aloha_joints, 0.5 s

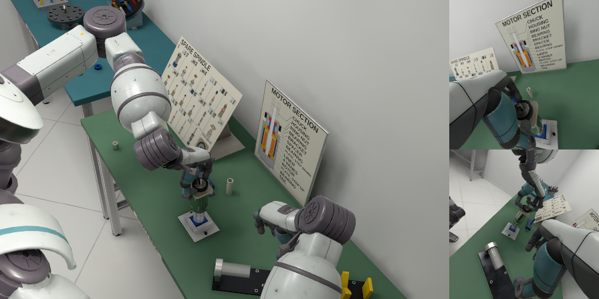R joints 75 55 -27 107 101 -93 -46, 639 -287 217, 0 0 -100, 4 100 0, 41, tips 22 15 146, 22 100 148, 9 54 93. L joints 128 28 -100 131 58 -100 134, 589 -18 188, 7 -13 -99, -87 -49 0, 30, tips 24 -24 133, 24 -93 136, 8 -54 93. Torso joints 388. Base. Camera 162 -707 1143, 42 57 -70, 84 -54 7
[2.231, 0.492, -1.754, 2.283, 1.006, -1.745, 2.346, 0.25, 0.024, -0.024, 0.133, 0.024, -0.093, 0.136, 0.008, -0.054, 0.093, 1.313, 0.961, -0.477, 1.864, 1.758, -1.624, -0.808, 0.35, 0.022, 0.015, 0.146, 0.022, 0.100, 0.148, 0.009, 0.054, 0.093, 0.388, 0.000, 0.000, 0.000]

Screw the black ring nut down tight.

[2.369, 0.308, -1.881, 2.143, 1.333, -1.840, 2.840, 0.25, 0.024, -0.024, 0.133, 0.024, -0.093, 0.136, 0.008, -0.054, 0.093, 1.309, 0.962, -0.476, 1.863, 1.758, -1.621, -0.811, 0.35, 0.022, 0.015, 0.146, 0.022, 0.100, 0.148, 0.009, 0.054, 0.092, 0.390, 0.000, 0.000, 0.000]
